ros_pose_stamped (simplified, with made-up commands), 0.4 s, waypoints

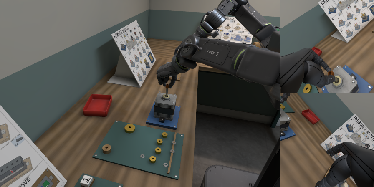R 452 -118 173, 0 0 -100, 98 18 0, 81, tips 13 -11 103, 20 88 105, 6 90 105, -8 34 56, -18 33 50. L 504 141 149, -6 -23 -97, -97 24 0, 3, tips 13 -28 105, 13 -50 105, 6 -37 55, -8 -35 49, -18 -33 45. Base. Camera 438 774 482, 23 -83 -51, -96 -27 2
right_pose: {position: {x: 0.4524, y: -0.1181, z: 0.1725}, orientation: {x: -0.641, y: -0.768, z: 0.001, w: 0.001}}
right_gripper: {position: 0.0806}
right_thumb: {thumb_x: 0.0127, thumb_y: -0.0106, thumb_z: 0.1032}
right_index: {index_x: 0.0203, index_y: 0.0880, index_z: 0.1047}
right_middle: {middle_x: 0.0056, middle_y: 0.0900, middle_z: 0.1052}
right_ring: {ring_x: -0.0084, ring_y: 0.0339, ring_z: 0.0557}
right_little: {little_x: -0.0179, little_y: 0.0325, little_z: 0.0498}
left_pose: {position: {x: 0.5043, y: 0.1409, z: 0.1489}, orientation: {x: 0.612, y: -0.782, z: 0.073, w: 0.095}}
left_gripper: {position: 0.0031}
left_thumb: {thumb_x: 0.0128, thumb_y: -0.0277, thumb_z: 0.1049}
left_index: {index_x: 0.0131, index_y: -0.0500, index_z: 0.1053}
left_middle: {middle_x: 0.0055, middle_y: -0.0368, middle_z: 0.0555}
left_ring: {ring_x: -0.0079, ring_y: -0.0350, ring_z: 0.0494}
left_little: {little_x: -0.0175, little_y: -0.0330, little_z: 0.0449}
base: {forward: 0.0000, left: 0.0000, turn_left: 0.000}

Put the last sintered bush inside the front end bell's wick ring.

right_pose: {position: {x: 0.4523, y: -0.1180, z: 0.1726}, orientation: {x: -0.641, y: -0.768, z: 0.001, w: 0.001}}
right_index: {index_x: 0.0205, index_y: 0.0892, index_z: 0.1042}
right_middle: {middle_x: 0.0057, middle_y: 0.0900, middle_z: 0.1052}
right_ring: {ring_x: -0.0084, ring_y: 0.0340, ring_z: 0.0558}
right_little: {little_x: -0.0176, little_y: 0.0326, little_z: 0.0492}
left_pose: {position: {x: 0.5046, y: 0.1406, z: 0.1468}, orientation: {x: 0.611, y: -0.782, z: 0.073, w: 0.095}}
left_gripper: {position: 0.0002}
left_thumb: {thumb_x: 0.0134, thumb_y: -0.0358, thumb_z: 0.1028}
left_index: {index_x: 0.0140, index_y: -0.0426, index_z: 0.1033}
left_middle: {middle_x: 0.0054, middle_y: -0.0367, middle_z: 0.0560}
left_ring: {ring_x: -0.0080, ring_y: -0.0351, ring_z: 0.0493}
left_little: {little_x: -0.0171, little_y: -0.0330, little_z: 0.0456}
